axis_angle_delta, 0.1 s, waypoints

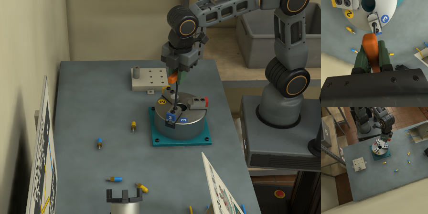R 428 167 235, 0 0 -100, -84 54 0, 17. Base. Camera 469 1470 1162, 0 -78 -63, -100 -4 5

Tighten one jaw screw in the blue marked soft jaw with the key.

position: 0.0 0.0 0.0; rotation: 0.00 0.01 -1.00 6.6; gripper: 0.0
base: 0.0 0.0 0.0
